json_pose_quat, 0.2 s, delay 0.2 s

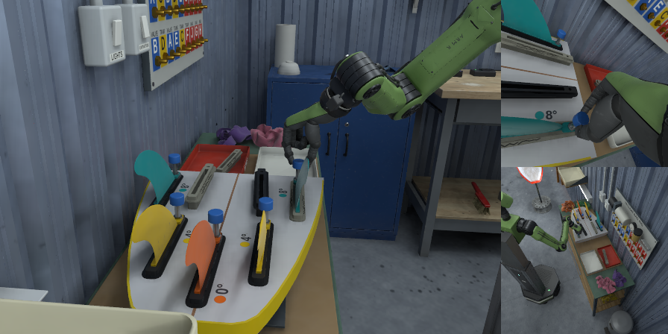R 419 -451 157, 0 -4 -100, 8 -100 4, 10, tips 13 29 125, 16 65 125, 7 44 72, -10 41 64. Base. Camera 1128 84 485, -67 -64 -36, -70 72 1
{"arm": {"position": [0.419, -0.451, 0.157], "rotation": [0.021, 0.999, 0.039, -0.003], "gripper": 0.010, "thumb": [0.013, 0.029, 0.125], "index": [0.016, 0.065, 0.125], "middle": [0.007, 0.044, 0.072], "ring": [-0.010, 0.041, 0.064]}, "base": [0.000, 0.000, 0.000]}

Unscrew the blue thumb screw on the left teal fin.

{"arm": {"position": [0.419, -0.452, 0.157], "gripper": 0.000, "thumb": [0.007, 0.044, 0.123], "index": [0.023, 0.052, 0.122], "ring": [-0.010, 0.041, 0.065]}}
